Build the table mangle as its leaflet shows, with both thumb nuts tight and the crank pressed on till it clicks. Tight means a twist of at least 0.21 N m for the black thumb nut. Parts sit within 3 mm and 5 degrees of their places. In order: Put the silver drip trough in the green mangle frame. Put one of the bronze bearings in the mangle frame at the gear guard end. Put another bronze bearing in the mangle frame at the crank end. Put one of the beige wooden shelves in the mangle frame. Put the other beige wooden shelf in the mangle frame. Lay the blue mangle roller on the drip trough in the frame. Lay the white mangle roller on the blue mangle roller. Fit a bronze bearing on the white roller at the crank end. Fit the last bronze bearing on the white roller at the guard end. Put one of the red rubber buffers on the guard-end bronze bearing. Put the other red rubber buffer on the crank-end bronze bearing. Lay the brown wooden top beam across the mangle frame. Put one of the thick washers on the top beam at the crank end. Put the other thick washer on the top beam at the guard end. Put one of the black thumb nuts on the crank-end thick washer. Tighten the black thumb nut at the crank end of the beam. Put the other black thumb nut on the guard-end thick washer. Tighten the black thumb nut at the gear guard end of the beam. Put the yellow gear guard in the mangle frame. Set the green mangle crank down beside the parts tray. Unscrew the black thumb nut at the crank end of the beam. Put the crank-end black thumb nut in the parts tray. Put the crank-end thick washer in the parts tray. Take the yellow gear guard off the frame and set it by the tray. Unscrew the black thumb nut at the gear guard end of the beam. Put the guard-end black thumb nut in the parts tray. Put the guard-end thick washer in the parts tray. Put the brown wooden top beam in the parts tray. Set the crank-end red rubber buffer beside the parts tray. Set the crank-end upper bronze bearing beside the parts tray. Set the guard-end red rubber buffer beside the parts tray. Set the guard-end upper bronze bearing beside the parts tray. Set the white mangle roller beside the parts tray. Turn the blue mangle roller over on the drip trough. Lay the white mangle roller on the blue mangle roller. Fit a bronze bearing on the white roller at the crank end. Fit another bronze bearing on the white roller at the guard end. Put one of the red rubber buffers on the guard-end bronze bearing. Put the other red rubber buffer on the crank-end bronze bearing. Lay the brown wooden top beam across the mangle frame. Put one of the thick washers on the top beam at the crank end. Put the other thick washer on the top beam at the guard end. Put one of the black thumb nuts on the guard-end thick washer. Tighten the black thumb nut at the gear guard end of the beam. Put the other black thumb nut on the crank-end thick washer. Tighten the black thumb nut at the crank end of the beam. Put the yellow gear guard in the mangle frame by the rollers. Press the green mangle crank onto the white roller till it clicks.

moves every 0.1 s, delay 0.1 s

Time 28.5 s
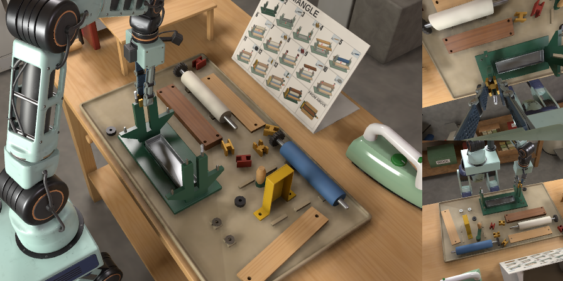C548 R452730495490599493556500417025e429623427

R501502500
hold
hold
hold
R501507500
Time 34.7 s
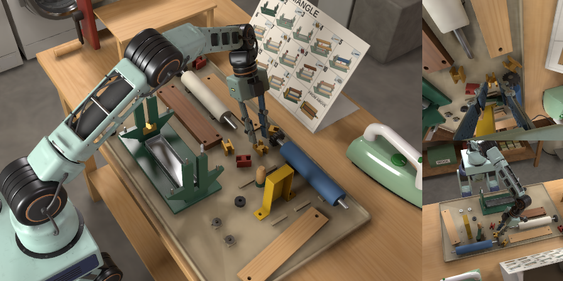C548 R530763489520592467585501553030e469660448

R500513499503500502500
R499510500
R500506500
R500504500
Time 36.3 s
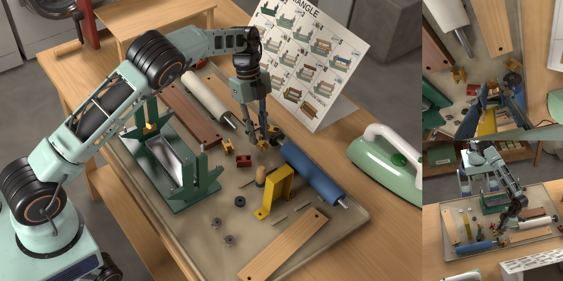C548 R529756489516593467589501545025e470659446

R496458497500517500500
R493457493500518500500
R490457488500518500500
R487460484499518500500
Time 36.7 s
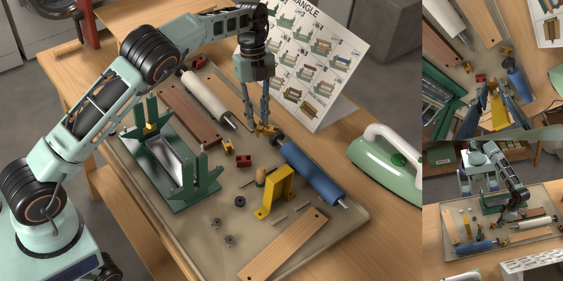C548 R527740486508593465597500523025e467654444

R483463480499519501500
R480467477500519501500
R478469475500518500500
R477470474499518500500
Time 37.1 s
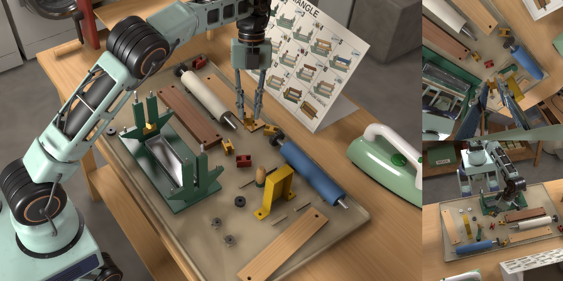C548 R518725477498593464600500496025e461644437

R477471474499519501500
R477471474500519501500
R477471473500518501500
R476471474499518501500
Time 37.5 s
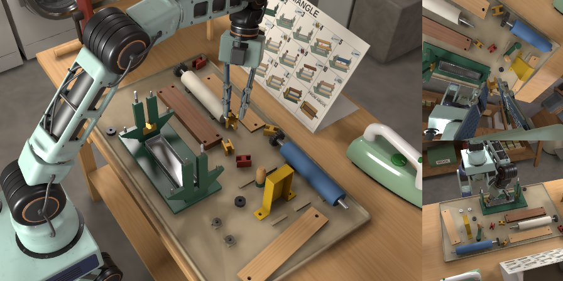C548 R507711464487593467594500465025e454634429

R477471474499519501500
R477471474499519501500
R477473473500518501500
R475484473500518500500
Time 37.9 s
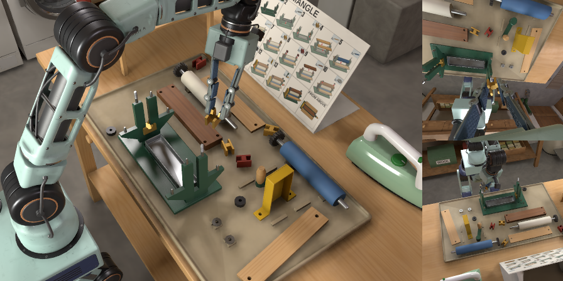C548 R497699453478593472581501441025e444626420

R475498473499518500500
R483519480499519501500
R493535491500518501500
R499542497500515501500
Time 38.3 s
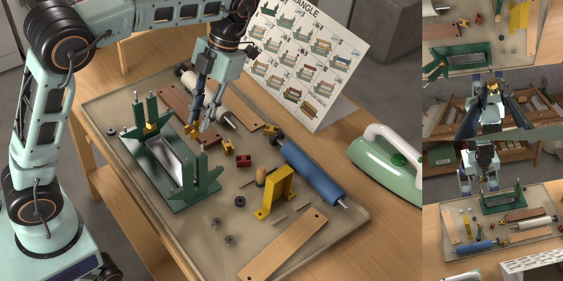C548 R491707446472593477564500423025e438623415

R499539500500510500500
R500531500500505499500
R500523500
R500515500500500500500
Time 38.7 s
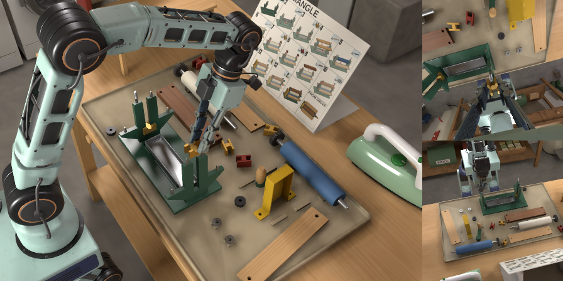C548 R491721446470593480556500417025e442624416

R500508501
R500504500
R500502500
hold
